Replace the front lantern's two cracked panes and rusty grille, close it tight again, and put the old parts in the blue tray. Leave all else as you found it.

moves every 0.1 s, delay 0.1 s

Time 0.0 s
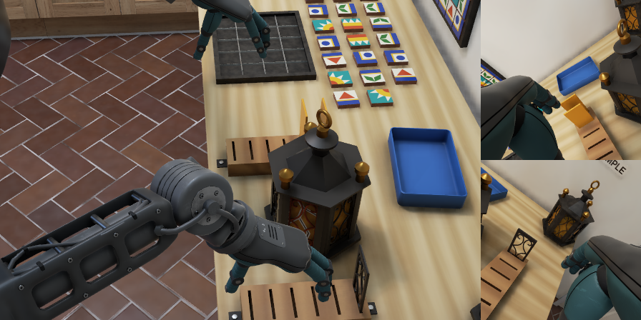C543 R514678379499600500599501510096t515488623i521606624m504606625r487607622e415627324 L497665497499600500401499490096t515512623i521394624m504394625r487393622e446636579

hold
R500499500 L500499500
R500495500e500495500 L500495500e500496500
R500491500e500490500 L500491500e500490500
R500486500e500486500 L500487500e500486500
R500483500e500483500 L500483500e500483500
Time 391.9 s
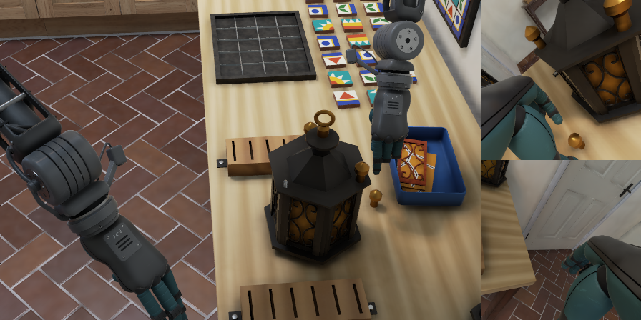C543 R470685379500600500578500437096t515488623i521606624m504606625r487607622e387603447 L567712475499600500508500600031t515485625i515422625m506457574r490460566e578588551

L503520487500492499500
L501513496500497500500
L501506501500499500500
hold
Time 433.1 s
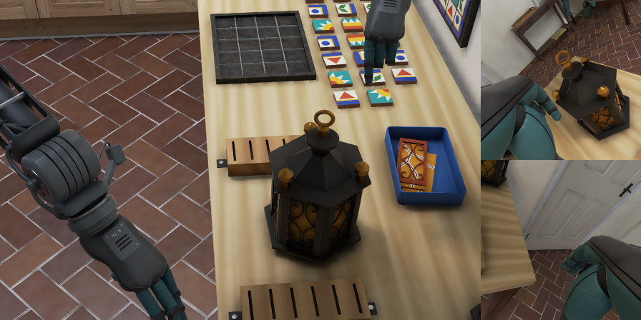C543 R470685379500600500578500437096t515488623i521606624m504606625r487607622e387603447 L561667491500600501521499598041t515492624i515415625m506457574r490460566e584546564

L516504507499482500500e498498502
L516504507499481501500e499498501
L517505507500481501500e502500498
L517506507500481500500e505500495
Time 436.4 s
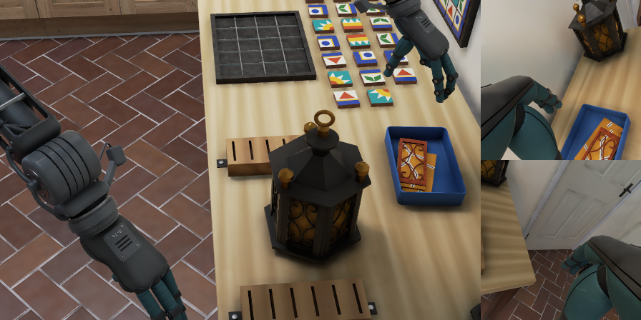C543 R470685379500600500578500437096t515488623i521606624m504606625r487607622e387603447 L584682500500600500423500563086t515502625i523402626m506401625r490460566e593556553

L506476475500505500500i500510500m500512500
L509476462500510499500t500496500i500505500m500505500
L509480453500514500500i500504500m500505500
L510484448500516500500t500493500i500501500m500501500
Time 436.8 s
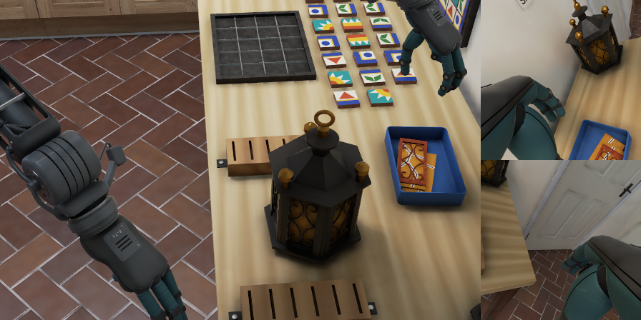C543 R470685379500600500578500437096t515488623i521606624m504606625r487607622e387603447 L587673488500600500430500571065t515493624i523413625m506412625r490460566e593552554

L511488446500517500500t500487500i500505500m500505500r500499498
L511490446500518500500t500501500i500501500m500501500r501500500
L510491445500518500500i500499500r500500501
L503490447500517500500t500507500i500498500m500499500
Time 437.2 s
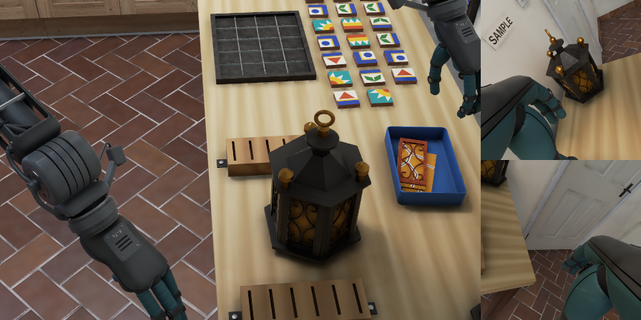C543 R470685379500600500578500437096t515488623i521606624m504606625r487607622e387603447 L591668468500600500448500585054t515485624i523417625m506416625r490459565e596555549

L493488449499517500500e514508471
L477487460499517500500
L462487475500517499500
L451490493500517499500
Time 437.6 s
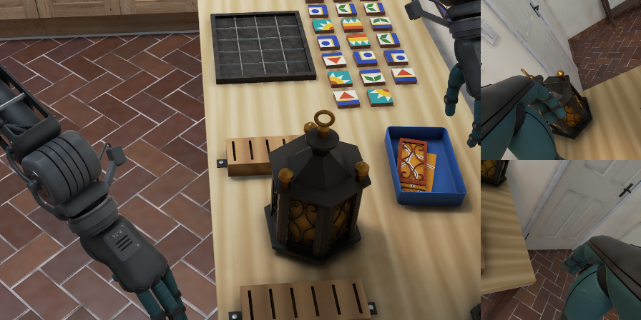C543 R470685379500600500578500437096t515488623i521606624m504606625r487607622e387603447 L588663446500600499471500596062t515491624i523415625m506415625r490460566e602558538

L448491505500517500500
L446492512500517500500
L446492515500517500500
L446493515500517500500e501503497
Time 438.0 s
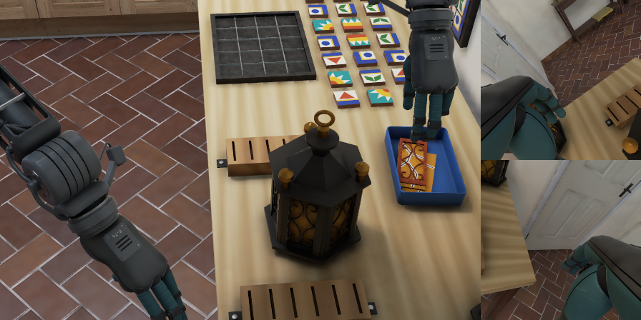C543 R470685379500600500578500437096t515488623i521606624m504606625r487607622e387603447 L566659446500600500497500600062t515491624i523415625m506415625r490460566e602560536

L447494515500517501500e502504492
L452497513500515501500
L458502512501512500500
L471507508501508500500
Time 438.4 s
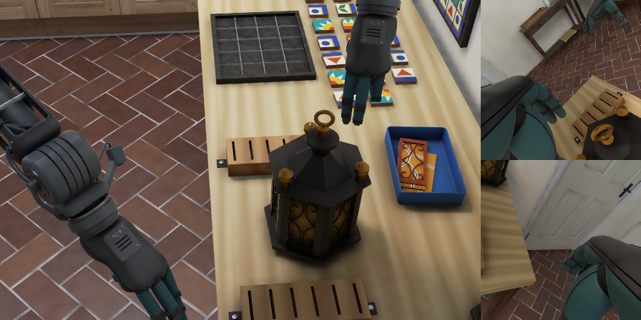C543 R470685379500600500578500437096t515488623i521606624m504606625r487607622e387603447 L541657453500600500523500597062t515492624i523415625m506415625r490460566e602564533

L486510504
L496509502
L500505500
hold
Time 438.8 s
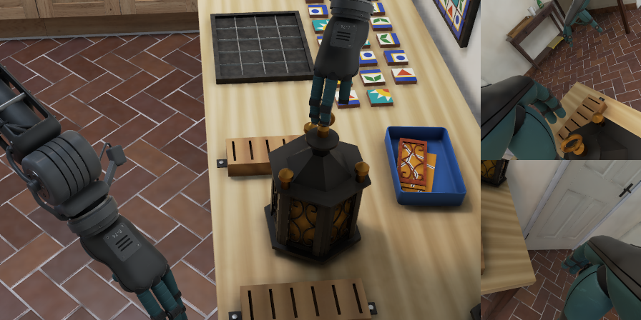C543 R470685379500600500578500437096t515488623i521606624m504606625r487607622e387603447 L536660455500600500528500596062t515492624i523415625m506415625r490460566e602567531

hold
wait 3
L500503500t500494500i500505500m500505500
L500506499
L500510499i500505500m500505500
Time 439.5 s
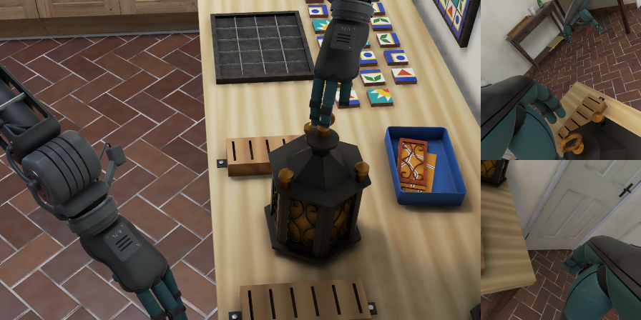C543 R470685379500600500578500437096t515488623i521606624m504606625r487607622e387603447 L536661455500600500528500596056t515489624i523417625m506417625r490460566e602568530

L500512499t500496500i500505500m500505500
L499514500t500496500i500505500m500505500
L500515500t500496500i500505500m500505500
L500514499499500500500t500496500i500505500m500505500
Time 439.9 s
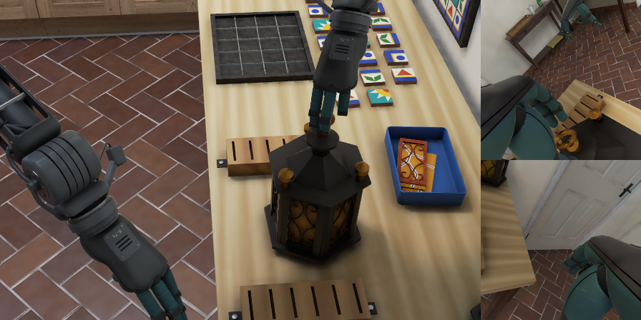C543 R470685379500600500578500437096t515488623i521606624m504606625r487607622e387603447 L536667454500600500528500596045t515484624i523424625m506423625r490460566e601571528

L500513499t500496500i500505500m500505500
L500510500t500496500i500505500m500505500
L500507500t500496500i500505500m500505500
L500504500t500496500i500505500m500505500
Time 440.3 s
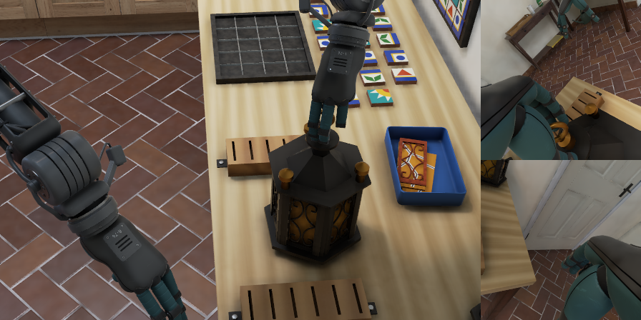C543 R470685379500600500578500437096t515488623i521606624m504606625r487607622e387603447 L536672454500600500528500596034t515479624i523430625m506430625r490460566e600574527

L500502500t500496500i500505500m500505500
Lt500496500i500505500m500505500
Lt500495500i500505500m500505500
Lt499495500i500505500m500505500
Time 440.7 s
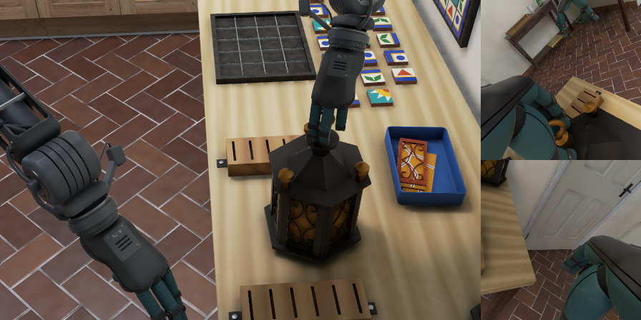C543 R470685379500600500578500437096t515488623i521606624m504606625r487607622e387603447 L536672454500600500528500596023t516474624i523436626m506436626r490460566e600574527

Lt499495500i500505500m500506500
Lt500495500i500506500m500506500
Lt500500499i500506500m500506500
Lt500500499i500501499m500507499
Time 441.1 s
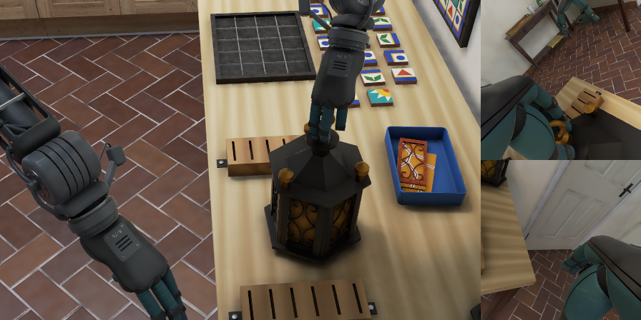C543 R470685379500600500578500437096t515488623i521606624m504606625r487607622e387603447 L536672454500600499528501596015t515471625i524441626m506440626r490460566e600574527

Lm500508499
Lt501495499i499505499m500504498r500500499
L500501502501502500500t502485496i499510497m499508495r500500497
L500502502501513500500t503475492i498514496m499512493e508491487
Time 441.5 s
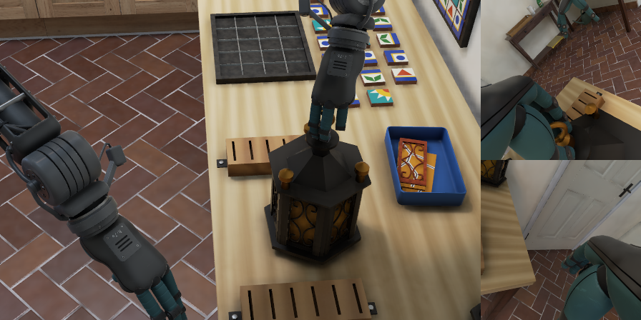C543 R470685379500600500578500437096t515488623i521606624m504606625r487607622e387603447 L536672454500600499528501596014t515472624i524442625m507443627r490460566e600574527

L500502502501526500500t503474491i497515494m499513493r500500497
L500501502501536500500i496513495r500500497e517476462
L499501501501539500500e516473448
L500501501500530500500t501476491i496514494r500500497
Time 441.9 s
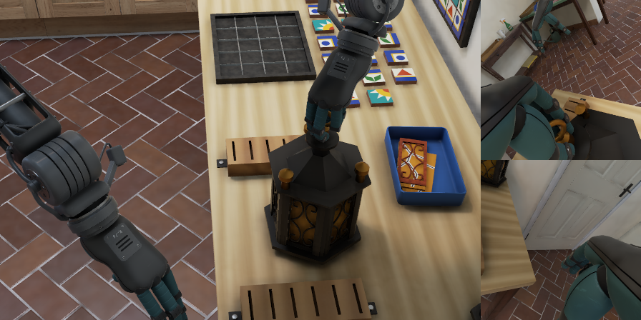C543 R470685379500600500578500437096t515488623i521606624m504606625r487607622e387603447 L536672454500600500564500577010t516469624i524444626m507444625r490460562e607565512

L500501501500519500500
L501501502501513499500r500499497e503486471
L501501501501512499500e501491479
L501501501501512500500e500494485
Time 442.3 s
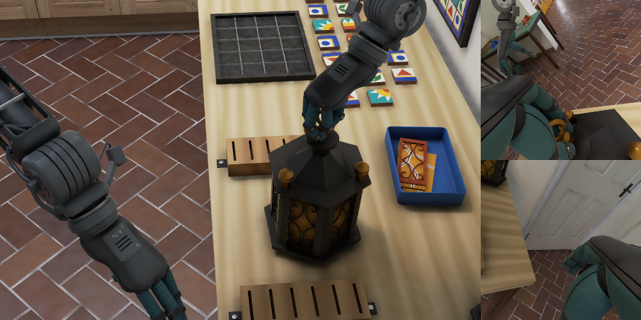C543 R470685379500600500578500437096t515488623i521606624m504606625r487607622e387603447 L535672454500600499582501557010t517468624i524444626m507444625r490459559e609559500

L501501501500508500500t500476491m499512494r500499498
hold
hold
hold
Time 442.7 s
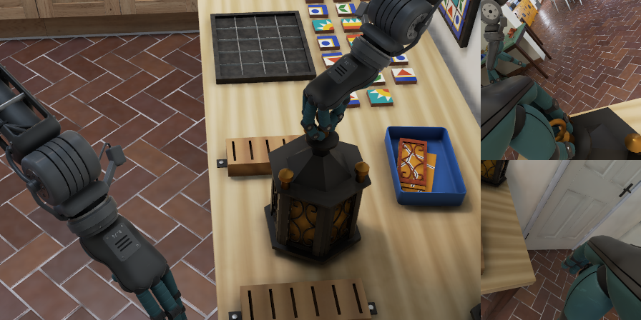C543 R470685379500600500578500437096t515488623i521606624m504606625r487607622e387603447 L535672454499600499588501547009t517468624i524444626m506444625r490458556e609558496

L501501501501505499500e500498494
L501501501501510499500t499477491i496516493r500499499e499498489
L501501501501513499500e499498489
L501501501500515499500e499500492
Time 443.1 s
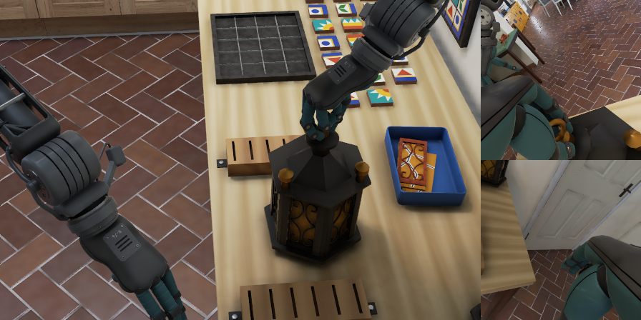C543 R470685379500600500578500437096t515488623i521606624m504606625r487607622e387603447 L535672454500600500592500538009t517468624i524443626m506444625r490457556e609557494

L501501501500518500500e499506500
L501501501501517500500e499511507
Lt497477492m499511495
L501501500500503500500
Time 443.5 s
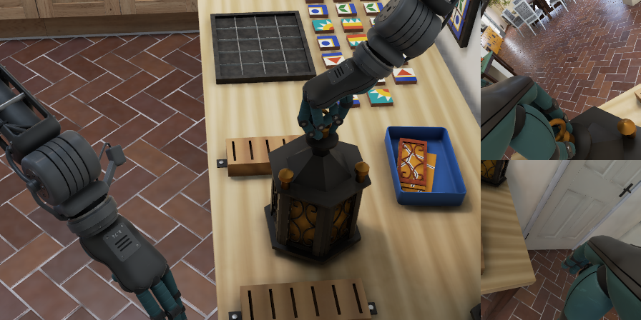C543 R469685379500600500578500437096t515488623i521606624m504606625r487607622e387603447 L535672454499600500599501516009t517468624i524443626m506444625r490457555e608559494

hold
hold
hold
hold
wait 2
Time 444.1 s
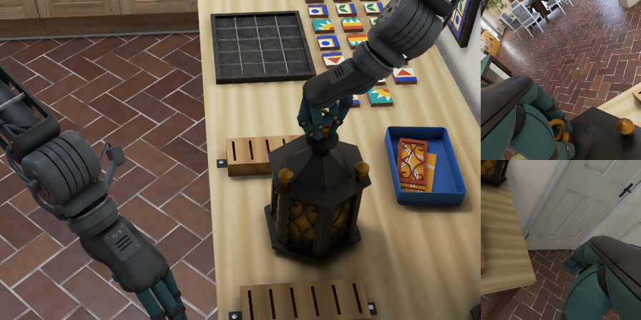C543 R470685379500600500578500437096t515488623i521606624m504606625r487607622e387603447 L535672454499600500599501515009t516468624i523443626m505444625r490457555e608560494

hold
Lt497477491m500510495
hold
hold
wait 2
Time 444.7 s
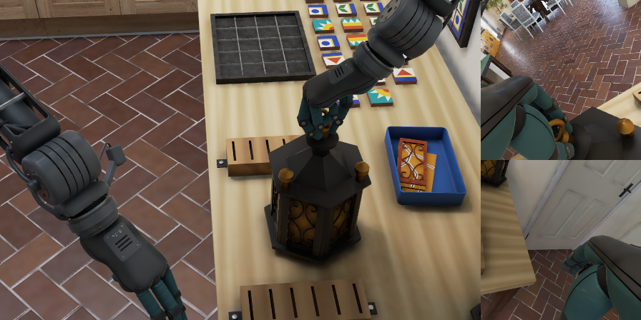C543 R470685379500600500578500437096t515488623i521606624m504606625r487607622e387603447 L535672454499600500599501515009t515468624i523444626m505444625r490457555e608560494

hold
L501501499
hold
hold
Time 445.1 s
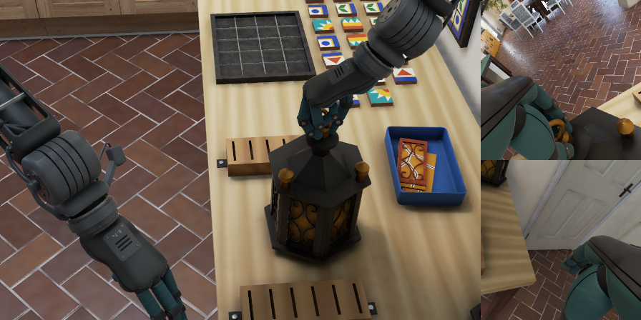C543 R470685379500600500578500437096t515488623i521606624m504606625r487607622e387603447 L535672454499600500599501515009t515468624i523444626m505444625r490457555e608560494

hold
hold
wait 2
Lt497478491i497517492m500510496
hold
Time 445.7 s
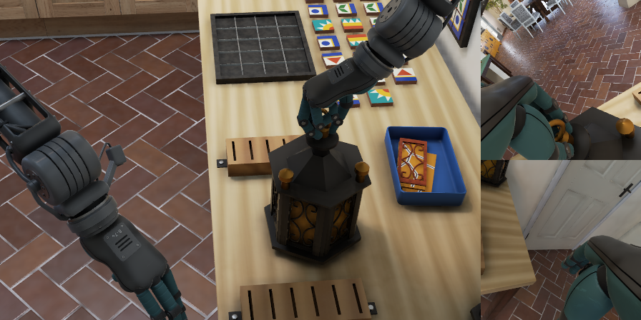C543 R470685379500600500578500437096t515488623i521606624m504606625r487607622e387603447 L535672454499600500599501515009t515468624i523444626m505444625r490457555e608560494

hold
hold
L501501499500506499500e499505501
L501501499500513499500e498510503
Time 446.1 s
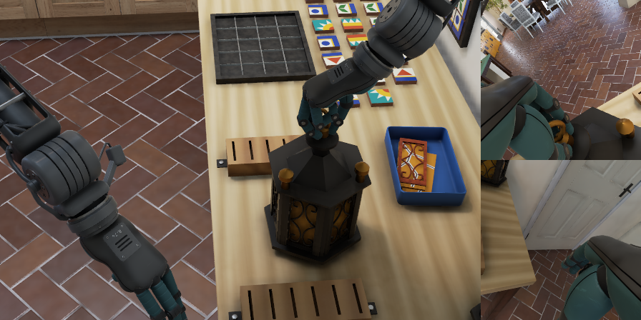C543 R470685379500600500578500437096t515488623i521606624m504606625r487607622e387603447 L535672454499600500599501514008t513468624i525446625m505444626r490457555e608560494

L501501499500515499500e497513503
L501501499501514500500t500477492i495515494e497512501
L501501499501509500500m500508497
hold
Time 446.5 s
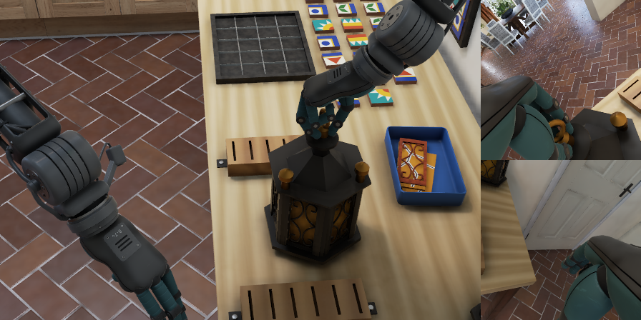C543 R470685379500600500578500437096t515488623i521606624m504606625r487607622e387603447 L535672454499600500600501494009t513468624i524444626m505445625r490457555e607564496

L501501499500501499500i497517492
hold
hold
Lt500488496i496508497m500504498e499504503
